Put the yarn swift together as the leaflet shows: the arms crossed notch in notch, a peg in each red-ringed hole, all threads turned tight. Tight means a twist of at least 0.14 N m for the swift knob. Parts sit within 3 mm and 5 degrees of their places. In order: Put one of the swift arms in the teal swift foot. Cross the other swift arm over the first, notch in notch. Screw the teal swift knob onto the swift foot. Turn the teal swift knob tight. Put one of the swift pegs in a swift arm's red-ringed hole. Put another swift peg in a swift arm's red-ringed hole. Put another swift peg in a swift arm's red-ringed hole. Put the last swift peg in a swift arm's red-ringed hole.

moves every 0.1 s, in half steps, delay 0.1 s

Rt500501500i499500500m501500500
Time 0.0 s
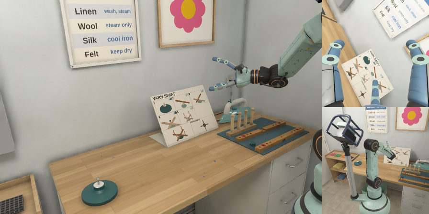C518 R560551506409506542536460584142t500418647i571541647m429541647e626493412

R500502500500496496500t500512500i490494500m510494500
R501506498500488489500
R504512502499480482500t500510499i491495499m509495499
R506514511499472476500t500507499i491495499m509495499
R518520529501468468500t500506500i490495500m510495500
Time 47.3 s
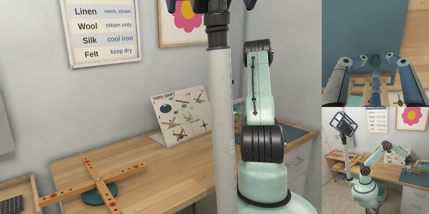C518 R622638544500600500400500499021t500481646i516510645m485510646e593524479

R488458503
R463448506504492499500i467478472m534475470
R434448510508484497500
R406452513517478494500
R387454514529472491500
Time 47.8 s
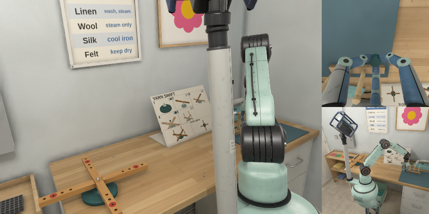C518 R614628546501600503400501494021t500481646i516510645m485510646e588518475

R386458512538468488500
R388458510542466489500
R392462507543466491500
R395466503541466491500
R392468497539464491500
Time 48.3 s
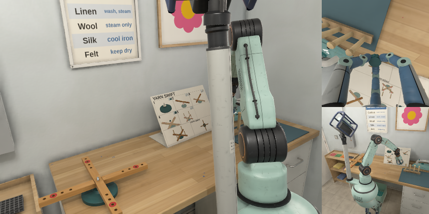C518 R584616550505593537407518469021t500481646i516510645m485510646e572505458

R385470488537460492500
R378474477529458493500
R377478469519456492500
R374484458509454491500
R375490448503454490500
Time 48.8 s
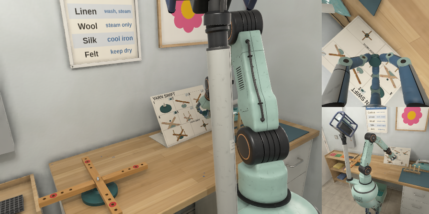C518 R553608547493578563426538445021t500481646i516510645m485510646e565499445

R375494438501452488500
R378498431501452488500i467478472m533475470
R380502429501452488500
R382502427503450488500
R382502427505450491500
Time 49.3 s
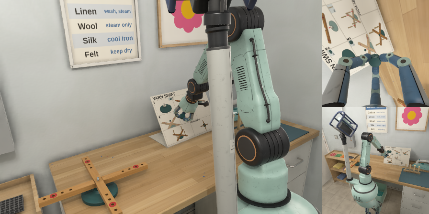C518 R521606531475577558461547421021t500481646i516510645m484510646e562497437

R380504425505450491500
R382504425505452491500
R382504425507452493500
R384506423507452493500
R387508420507452493500
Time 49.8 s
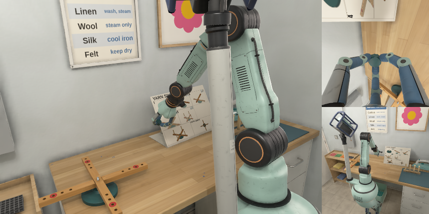C518 R490606512458577548503554416021t500481646i515510645m484510646e558497435

R391510416503454490500
R398512411500454484500
R405514406493456475500
R413514405486458468500
R423514406484462464500
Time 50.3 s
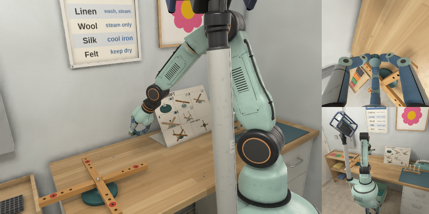C518 R462608490453583530544552427021t500481646i515510645m484510646e548500435

R431516407483464460500t500531480i468478473m533475470
R437518406483466458500
R439520402485468458500
R440522398489468460500
R442524396490470465500
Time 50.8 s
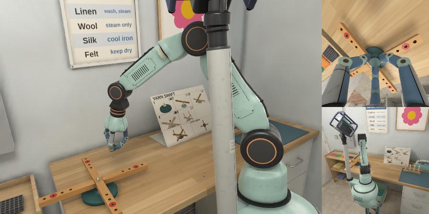C518 R444612463481598506580519443021t500481646i515509645m484509646e528509435

R451524409493478477500
R461526427497486488500
R477530455499492496500
R490532481
R497522496
